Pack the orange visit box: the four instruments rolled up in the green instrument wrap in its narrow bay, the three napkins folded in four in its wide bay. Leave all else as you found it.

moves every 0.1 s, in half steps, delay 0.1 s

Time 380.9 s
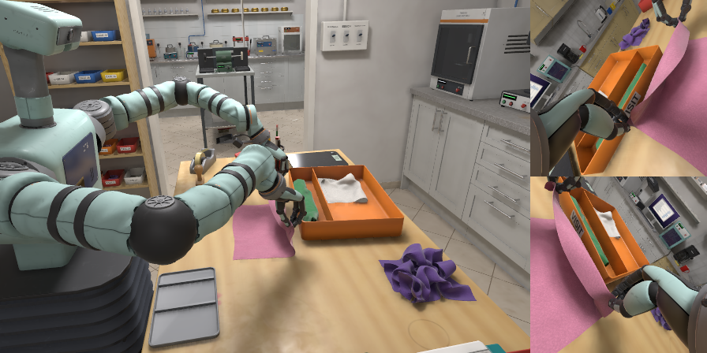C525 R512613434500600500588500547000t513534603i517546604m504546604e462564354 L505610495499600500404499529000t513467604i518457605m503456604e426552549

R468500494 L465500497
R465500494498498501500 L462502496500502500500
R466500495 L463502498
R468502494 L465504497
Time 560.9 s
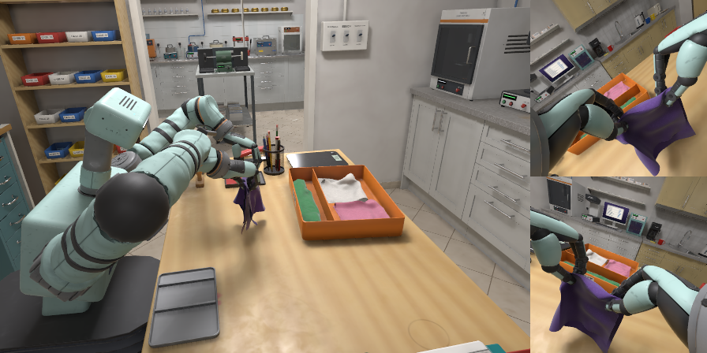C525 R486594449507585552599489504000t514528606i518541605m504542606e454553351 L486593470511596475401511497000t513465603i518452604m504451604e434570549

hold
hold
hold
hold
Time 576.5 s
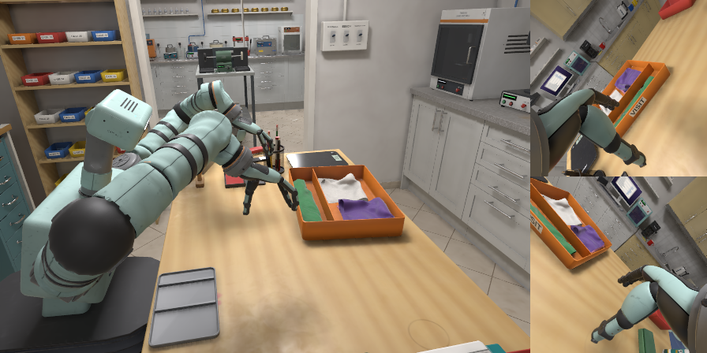C525 R500590413507600501599493513081t512490603i518586605m503590605e447556339 L489590494507600499401507512081t512511603i518414605m503410605e425573557

hold
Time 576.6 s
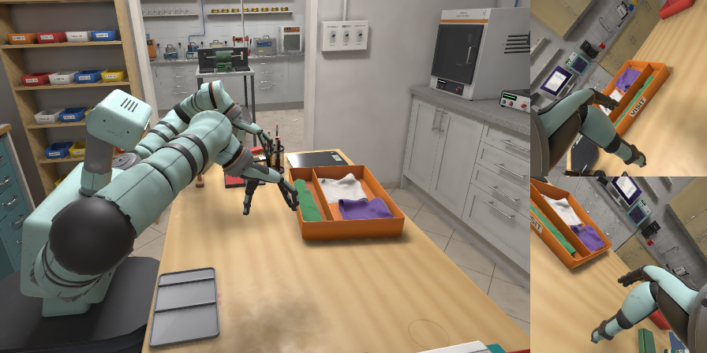C525 R500590413507600501599493513081t512490603i518586605m503590605e447556339 L489590494507600499401507512081t512511603i518414605m503410605e425573557

hold
hold
hold
hold
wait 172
done
